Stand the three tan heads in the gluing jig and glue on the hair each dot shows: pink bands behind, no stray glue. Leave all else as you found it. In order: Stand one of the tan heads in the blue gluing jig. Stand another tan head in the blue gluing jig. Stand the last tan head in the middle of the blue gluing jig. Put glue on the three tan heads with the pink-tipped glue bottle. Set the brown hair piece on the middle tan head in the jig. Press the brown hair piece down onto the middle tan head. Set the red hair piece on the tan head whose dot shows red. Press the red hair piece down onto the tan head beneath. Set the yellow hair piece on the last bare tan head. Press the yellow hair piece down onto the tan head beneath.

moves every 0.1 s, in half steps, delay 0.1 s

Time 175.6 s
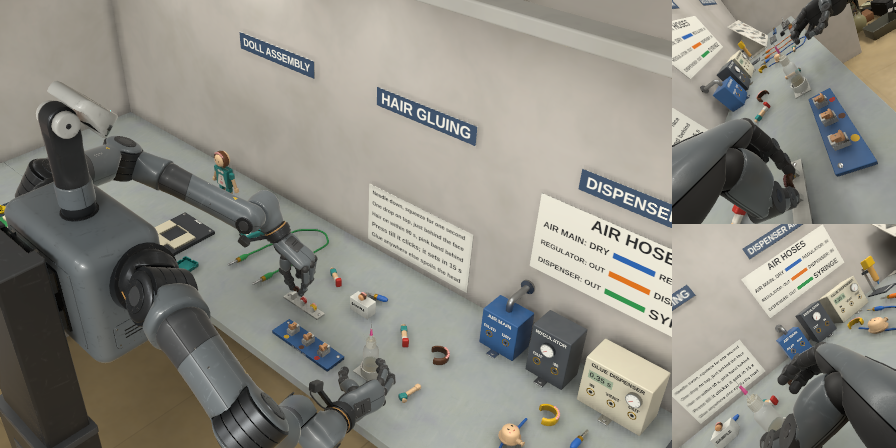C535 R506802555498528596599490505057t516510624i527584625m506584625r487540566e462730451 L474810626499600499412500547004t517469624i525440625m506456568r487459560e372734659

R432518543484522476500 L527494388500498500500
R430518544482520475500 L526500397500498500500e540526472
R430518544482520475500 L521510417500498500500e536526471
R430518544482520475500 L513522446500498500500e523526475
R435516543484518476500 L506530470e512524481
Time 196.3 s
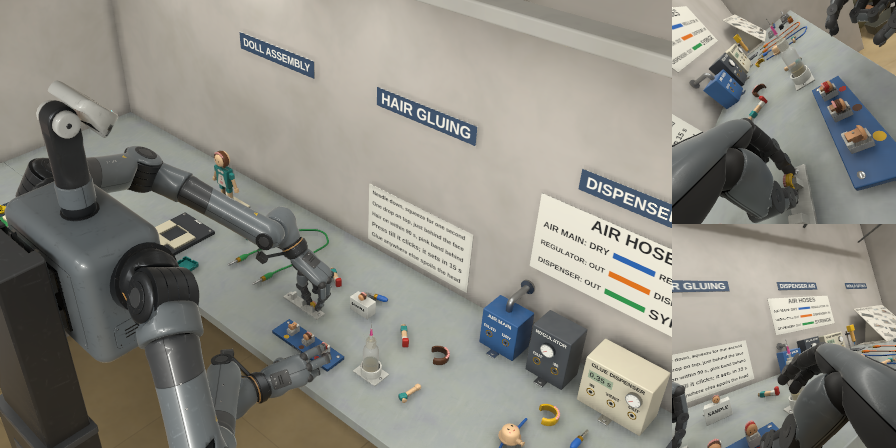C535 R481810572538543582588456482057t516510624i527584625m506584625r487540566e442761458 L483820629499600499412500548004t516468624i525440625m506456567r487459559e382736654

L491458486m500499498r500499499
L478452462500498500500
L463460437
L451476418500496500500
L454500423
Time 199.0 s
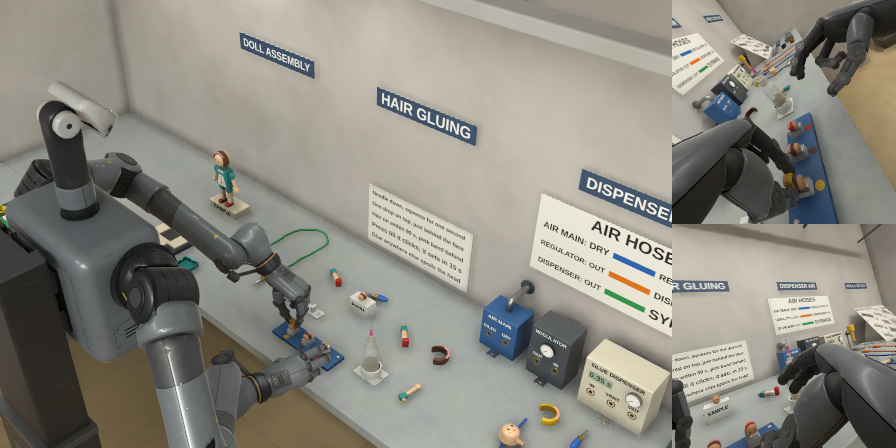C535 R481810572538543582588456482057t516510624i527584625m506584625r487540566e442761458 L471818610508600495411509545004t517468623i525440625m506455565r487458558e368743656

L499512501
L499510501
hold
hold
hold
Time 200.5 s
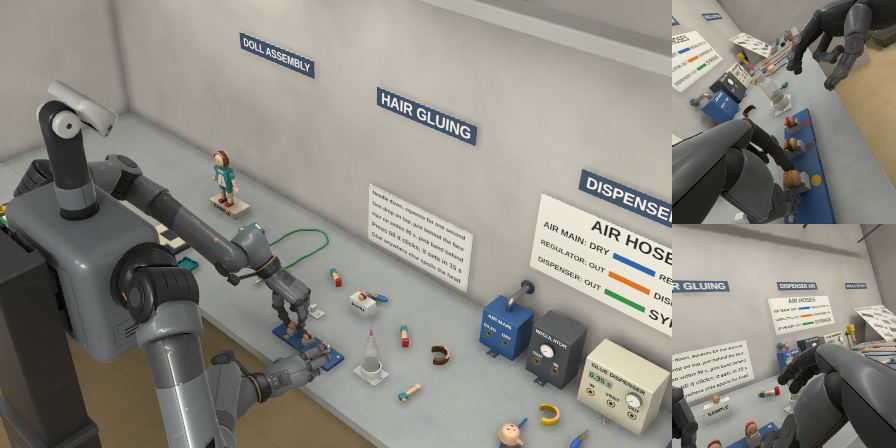C535 R480810572538543582588456482057t516510624i527584625m506584625r487540566e442761458 L471820610508600495411509545011t517472623i525434625m506455565r487458558e368744656

Lm500501505r500501505
Li500501500m500500506r500501505
Lm500500506r500501505
Lm500500505r500501504
hold
Lm500500502
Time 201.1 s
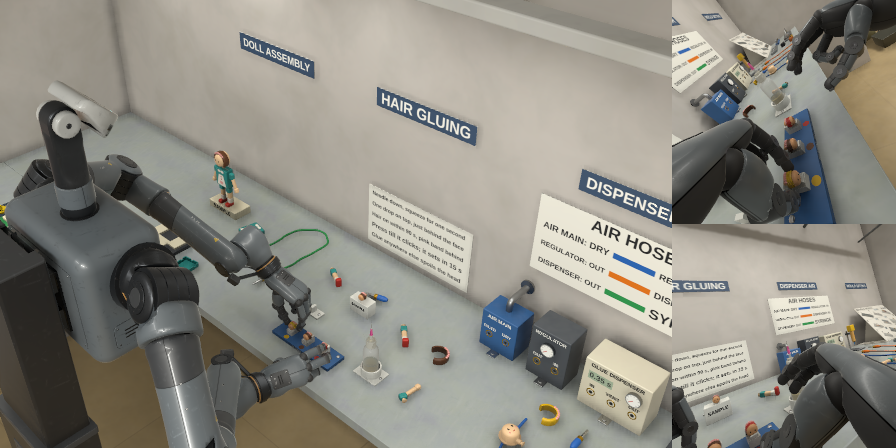C535 R481810572538543582588456482057t516510624i527584625m506584625r487540566e442761458 L471820610508600495411509545010t517472623i525435625m506456573r487460566e368744656

hold
L500500497m500500501
hold
hold
hold
L500488500
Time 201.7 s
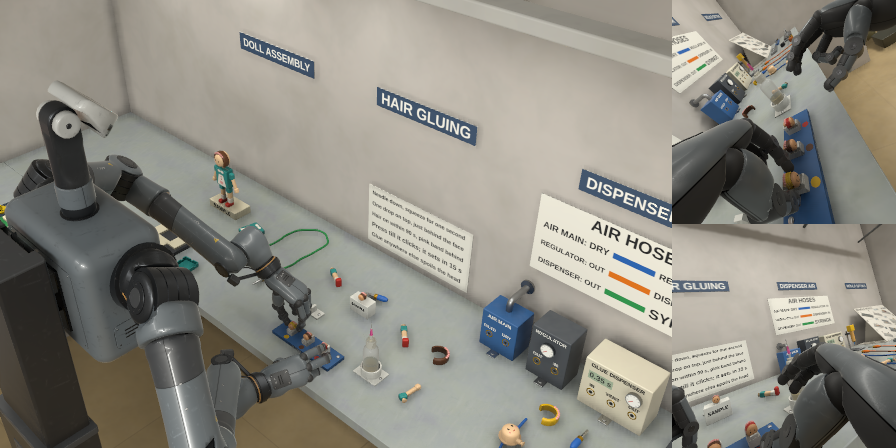C535 R481810572538543582588456482057t516510624i527584625m506584625r487540566e442761458 L471820610508600495411509545010t517472623i525435625m506456575r487460566e368744656

L497478500
L492468506
L483466512
L482482513e486476515
L483502512e490486507
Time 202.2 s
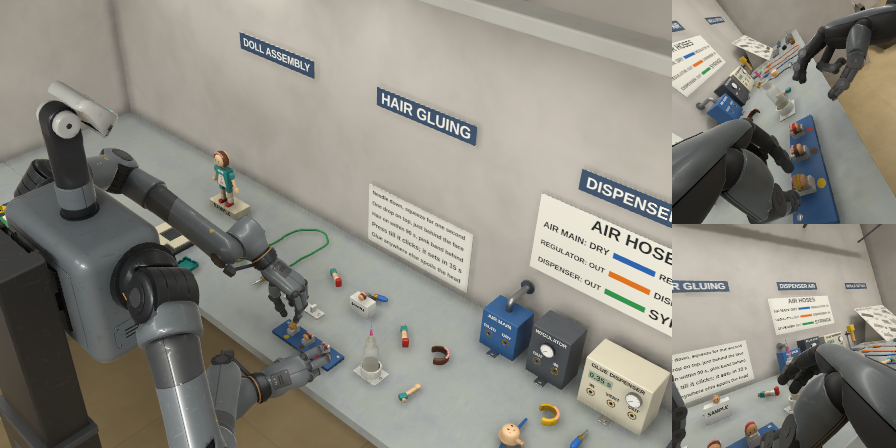C535 R480810572538543582588456482057t516510624i527584625m506584625r487540566e442761458 L468814611508600495411510545010t517472623i525435625m506456575r487460566e365740659

L490514507e493500502
L496516502e497508497
L499516499
L499516501
hold
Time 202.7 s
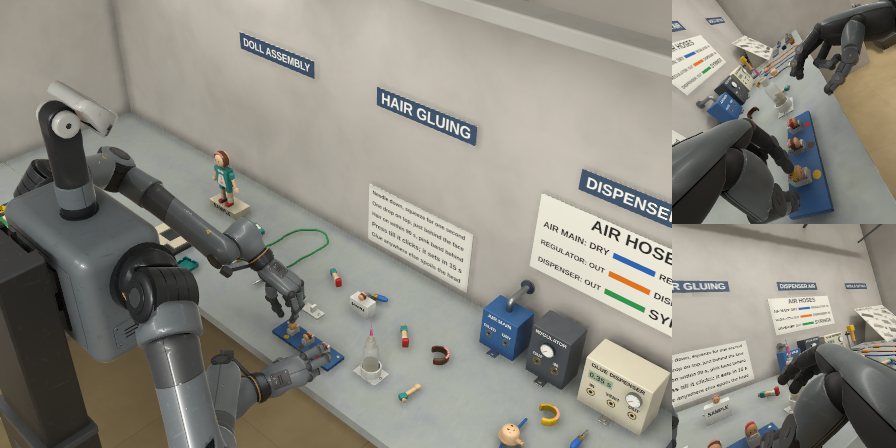C535 R480809572538543582588456482057t516510624i527584625m506584625r487540566e442760458 L467816612509599495411511545009t517472623i525436624m506456575r487460566e364740658

hold
hold
L499506501
L497496503
L499480501i500499501
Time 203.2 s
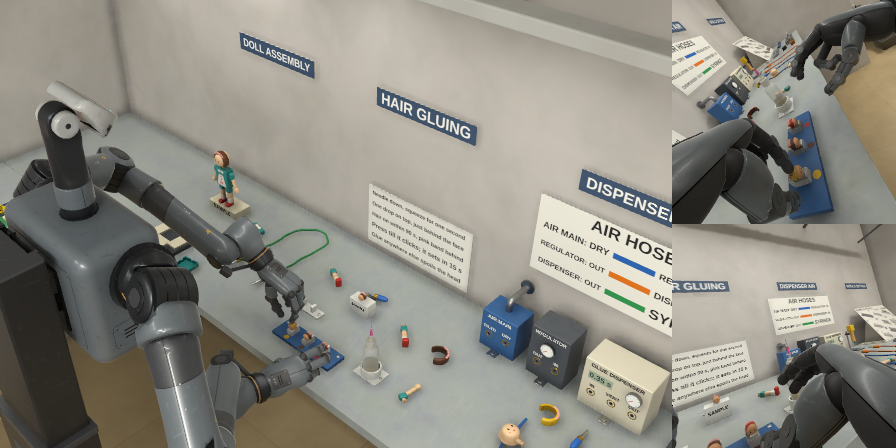C535 R480810572538543582588456482057t516510624i527584625m506584625r487540566e442761458 L467816612508600495411510545010t517472623i525435625m506456575r487460566e364740659

L499460504
L489444520
L478438543503502503500
L466444567503504506500
L460456583502502510500i500501499
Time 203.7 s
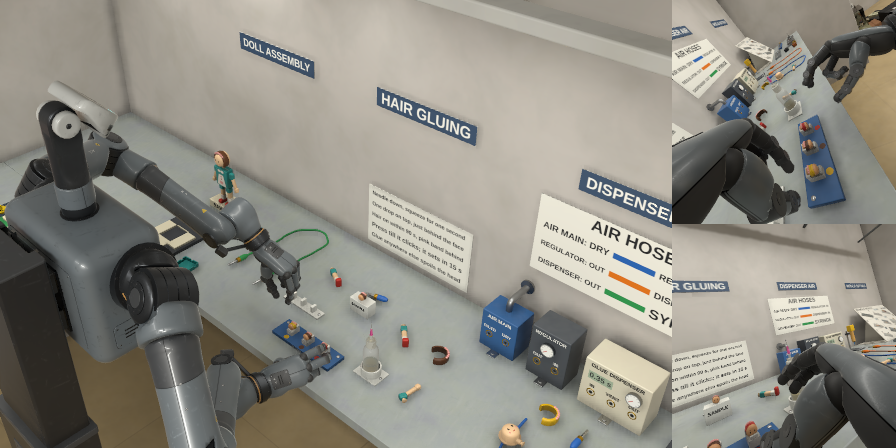C535 R480810572538543582588456482057t516510624i527584625m506584625r487540566e442761458 L462802621507600497412507547010t517472623i525435626m506456575r487460566e359727664

L458466587502502510500
L461476579502502510500
L470498560502502507500
L481518540503502506500
L491518519
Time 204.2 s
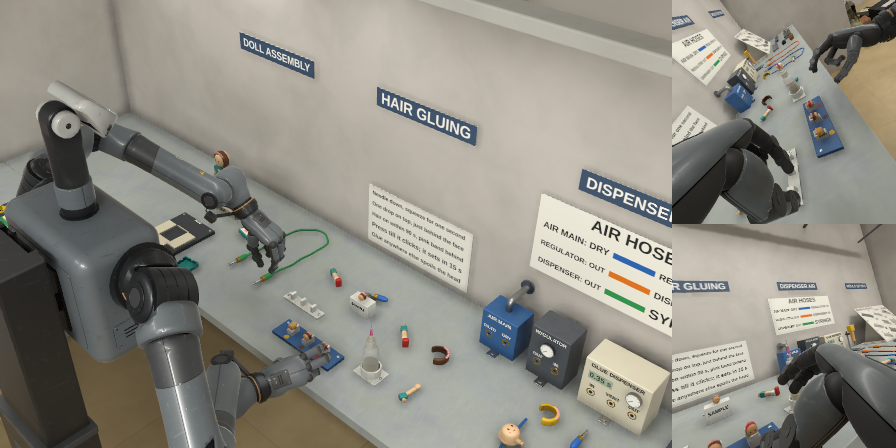C535 R480810572538543582588456482057t516510624i527584625m506584625r487540566e442761458 L453799640500600498412500548010t517472623i525436625m506456575r487460566e352717666

hold
L500500500
hold
Lt500504500i500496500
Lt500509500i501490500
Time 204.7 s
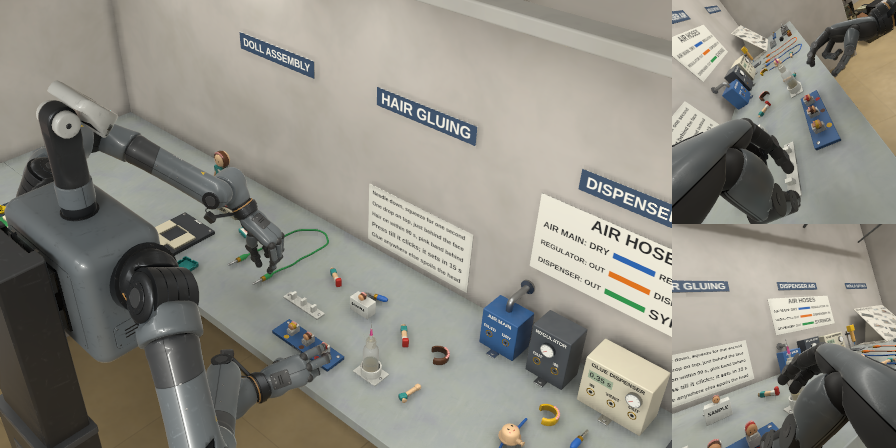C535 R480810572538543582588456482057t516510624i527584625m506584625r487540566e442761458 L453800640499600499412500548010t517473623i525435625m506456575r487460566e352717666

R500500503 Lt500514500i501486500
Lt500517500i501483500
R501500501 Lt500513500
hold
hold
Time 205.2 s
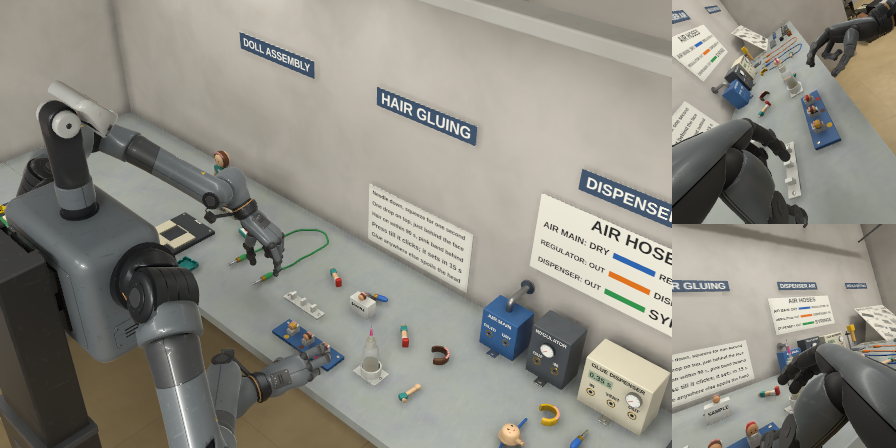C535 R481810572538543582588456482057t516510624i527584625m506584625r487540566e442761458 L453800640499600499412500548039t517492624i527416625m506456575r487460566e352717666

hold
hold
hold
hold
hold
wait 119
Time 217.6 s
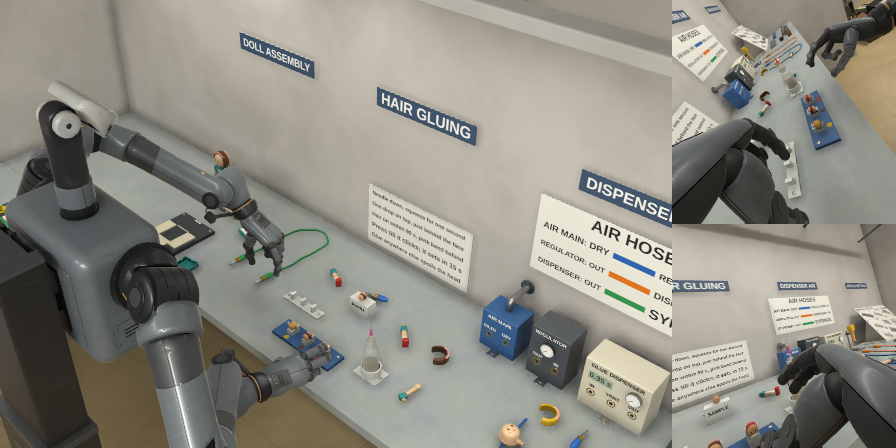C535 R481810572538543582588456482057t516510624i527584625m506584625r487540566e442761458 L453800640499600499412500548041t516493623i527415625m506456575r487460566e352717666

hold
hold
hold
hold
hold
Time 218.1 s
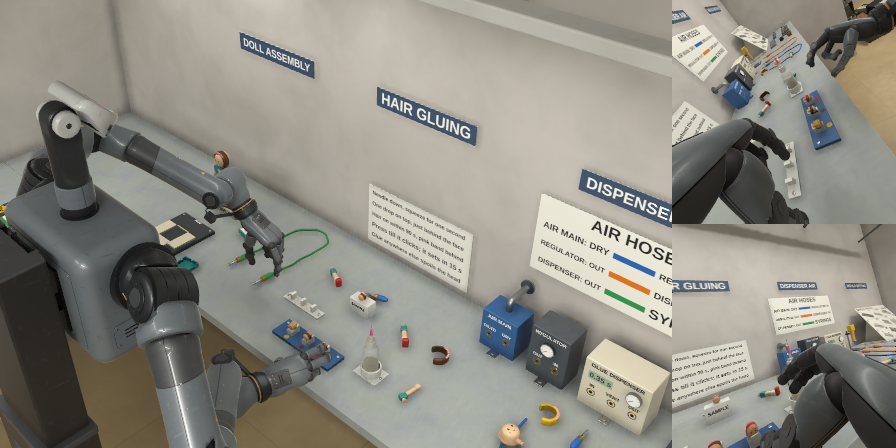C535 R481810572538543582588456482057t516510624i527584625m506584625r487540566e442761458 L453800640499600499412500548041t516493623i527415625m506456575r487460566e352717666

hold
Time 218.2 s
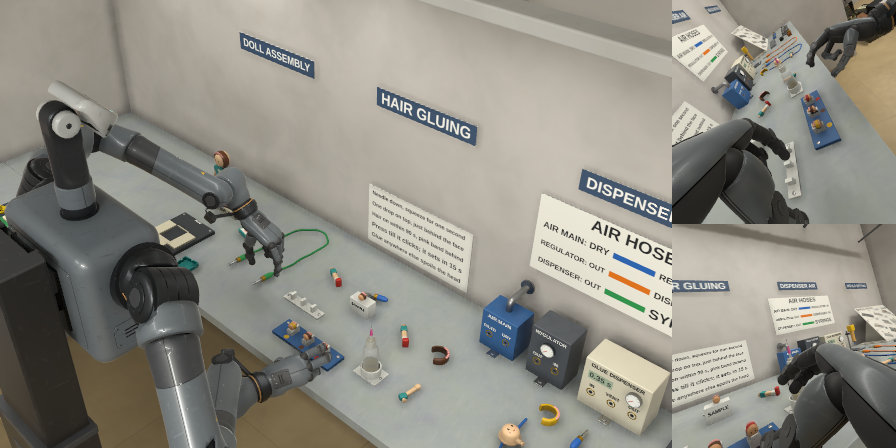C535 R481810572538543582588456482057t516510624i527584625m506584625r487540566e442761458 L453800640499600499412500548041t516493623i527415625m506456575r487460566e352717666

hold
hold
hold
hold
hold
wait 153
done
